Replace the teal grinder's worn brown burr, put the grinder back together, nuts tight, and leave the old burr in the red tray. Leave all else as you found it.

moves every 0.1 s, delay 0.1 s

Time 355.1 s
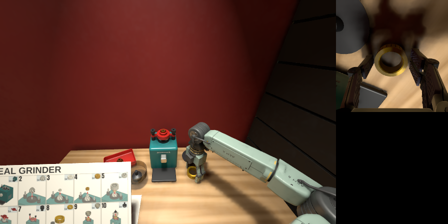C528 R529637346500600500553500415070e586578276

hold
hold
hold
hold
R500490500500500500492
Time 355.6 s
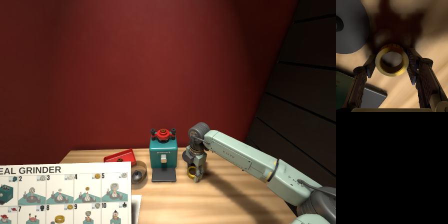C528 R530637346500600500553500415058e586578276

R500478500
R500465500e498484501
R500453500e497479501
R500445500e496475501
R499443500e493462499
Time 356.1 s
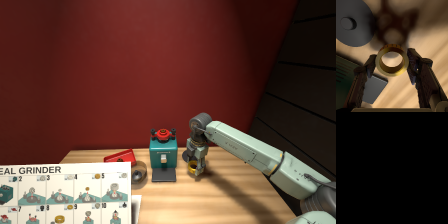C528 R530620346500600500553500415057e585569276

R497441502e489453499
R493441505
R482449511
R471456519
R461469524
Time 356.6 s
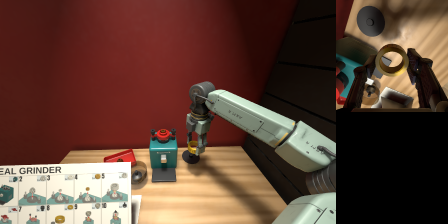C528 R522588351500600500553500415057e576549282

R455479528e467492542
R452487530e464497543
R452491530e461495538
R458494526
R467497521
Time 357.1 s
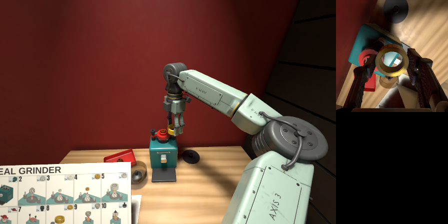C528 R498579366500600499553499415057e556544303

R479504514
R491511507
R497509502
R500504500
hold
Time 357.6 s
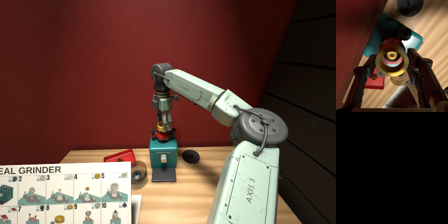C528 R492582370500600500553500415057e551545307

hold
R500501500
R500503500
R500505500
R500505500
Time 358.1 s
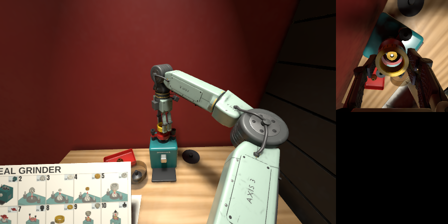C528 R492584370500600500553500415057e552546307

R500505500
R500506500
R500506500
R500505500
R500505500
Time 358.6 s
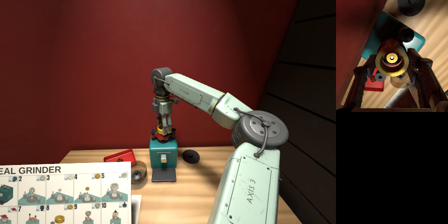C528 R492587370500600500553500415057e552547307

R500506500
R500506500
R500505500
R500505500
R500504500
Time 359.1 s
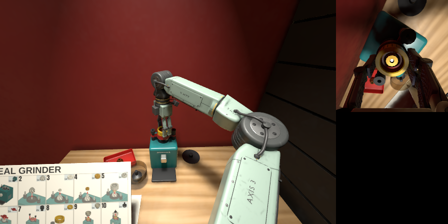C528 R492590370500600500553500415057e553548307

hold
hold
R500501500500500500513
hold
R500499500
R500496500
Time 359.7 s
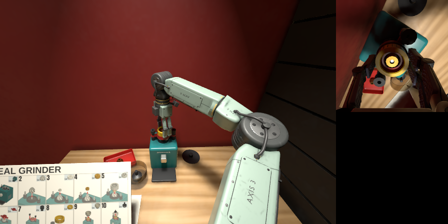C528 R492590370500600500552500415068e553548307

R500488500
R499482499500499500512
R496481496500496500500
R491486491500492500522
R480494480500487500500
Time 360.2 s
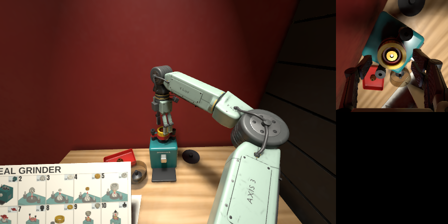C528 R491583369500600500556500417085e551545307

R470502469500484500519
R463507462500483500500e498503504
R460511458500483500521e495505507
R461518459500484500500
R463525461499483500500
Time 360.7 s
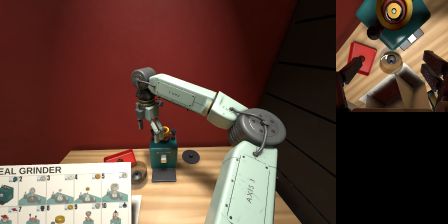C528 R471587348500600501580500440120e549546309

R470537469499483500500
R478549478499483501500
R489553488499484501500
R495553495499484501500e503532510
R498542499500486501500e503527507
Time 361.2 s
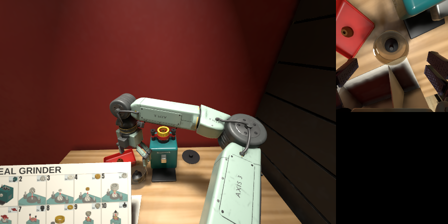C528 R461609338500600500593500464120e548558315

R500529500500489500500e503518504
R500514500500494500500
R500504500500498500500
hold
hold
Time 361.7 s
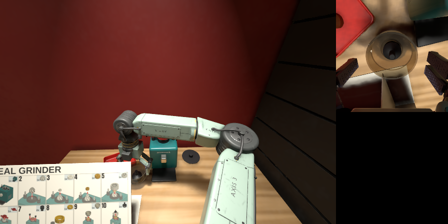C528 R461619338500600500597500477120e548562316

hold
R500507501
R500514501
R500516501
R500513500500500500472
R500508500
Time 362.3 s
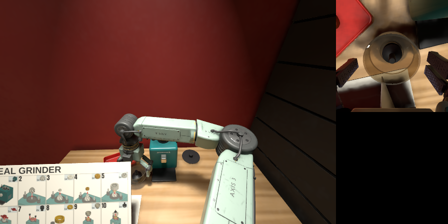C528 R461625338500600500597500477120e548565317

R500504500
hold
hold
hold
hold
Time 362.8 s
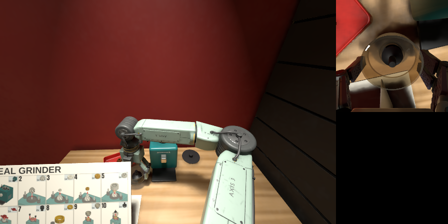C528 R461626339500600500597500477098e548565317

R500500500500500500492
hold
hold
R500490500500500500504
R500479500500501500500
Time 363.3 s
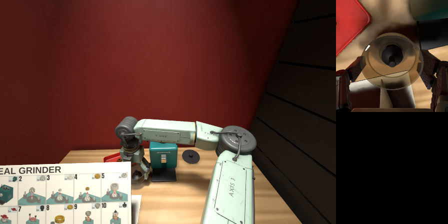C528 R461626338500600500597500477098e548565317

R500465500500502500500
R500454500500503500500
R501446501500504500500e497476494
R502445503500505500500e495477494
R507443508500505500500e495476493
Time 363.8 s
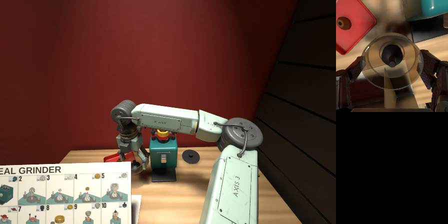C528 R461600339500600500596500471098e547553314

R513446514500504500500
R522452522500504500500
R528462529500505500500
R533468534500505500500
R536473537500505499500
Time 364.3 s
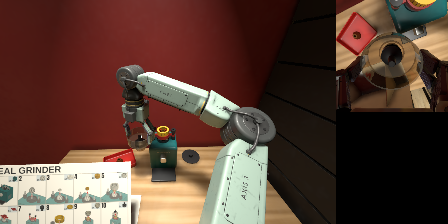C528 R472577350499600500593501464098e547544309

R536476537500504499500
R534479535501504499500
R530485530501505499500
R521494522501505499500
R513505514501504499500
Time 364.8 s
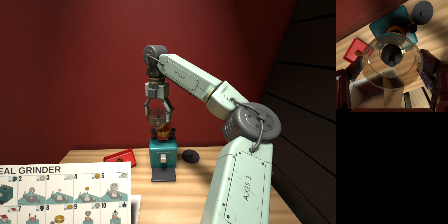C528 R489566367500600499590500456098e546542308

R506513507501503500500
R502511503
hold
hold
hold
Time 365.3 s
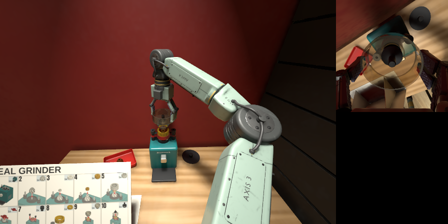C528 R492570370500600500588500453098e548543308

R500501500
R500504500
R500506500e502506502
R500506500
R499505499
R499505499
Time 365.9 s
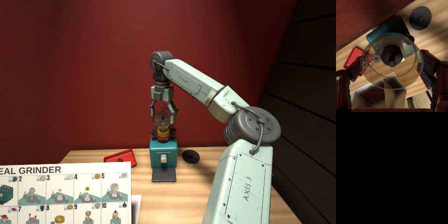C528 R492572370500600500588500453098e549545309

R500505500
R501505500
R500505500
R500506500
R500504500
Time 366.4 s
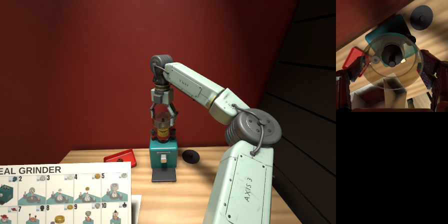C528 R491576370500600500588500453098e550547309

hold
hold
R500501500500500500522
R500500500
R500499500
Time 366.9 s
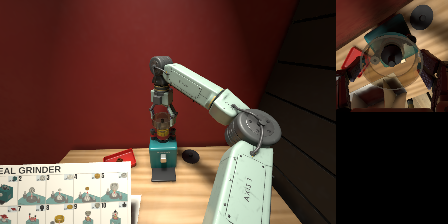C528 R491576370500600500588500453104e550547309

R500495500
R500487500
R502479500500500500489
R510478501
R522482502500500500478
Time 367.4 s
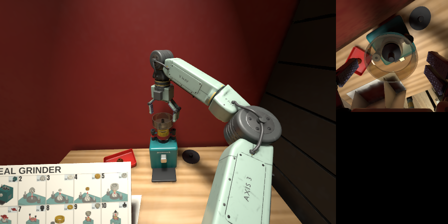C528 R493568370500600500588500453115e548543308

R540491504
R554500505500500500478
R561509505
R560518505500500499484
R550533504
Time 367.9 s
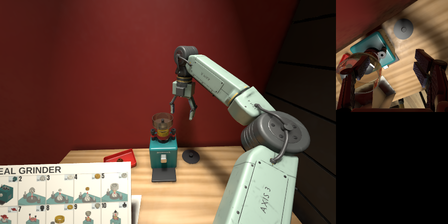C528 R524571373500600500588500453079e560546300

R536547503500500500480e525516485
R520556502
R509561501500500500484
R502563500
R500564500500500500480
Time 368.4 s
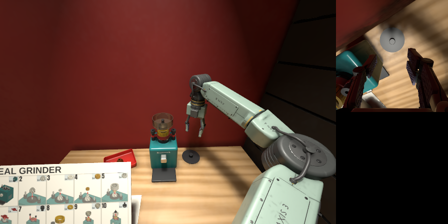C528 R531600374500600500588500453052e571559295

R500561500
R499556500
R500544500
R500530500
R500515499
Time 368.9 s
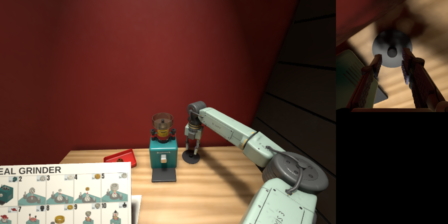C528 R531628374500600500588500453039e575572295

hold
hold
hold
hold
R500507501
R500514500
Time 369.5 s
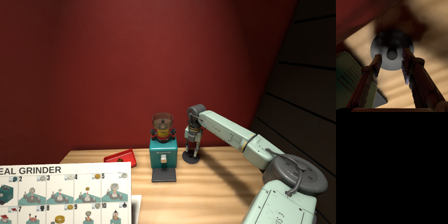C528 R531628374500600500588500453039e575573294

R500517500
R500514500500500499477
R500509500
hold
hold
